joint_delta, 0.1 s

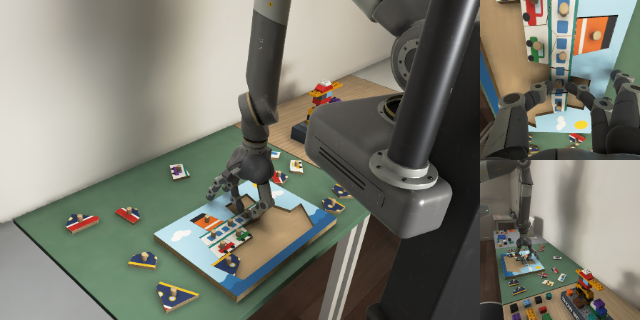R joints -10 59 8 126 52 -10 -53, 397 115 48, 0 0 -100, 94 35 0, 22, tips 0 -25 176, 30 100 174, 0 20 178, -30 99 174. Torso joints 949. Base. Camera -436 630 782, 74 -43 -52, -45 -89 9

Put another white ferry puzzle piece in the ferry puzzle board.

R484480486505507522498516t500492500i500520488m500509500r500520487 B500500500
